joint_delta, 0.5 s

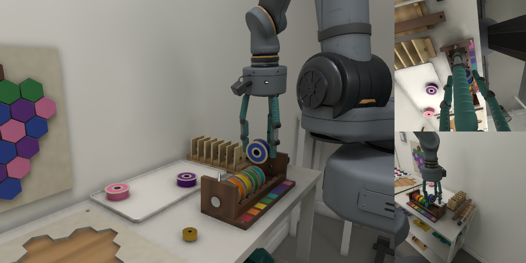R joints -53 86 3 137 -18 44 20, 345 -19 109, 0 -8 -100, -86 -50 4, 67. Torso joints 736. Base. Camera 53 609 308, 61 -76 -23, -78 -63 0

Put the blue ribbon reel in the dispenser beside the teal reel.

R380610644494500332603496
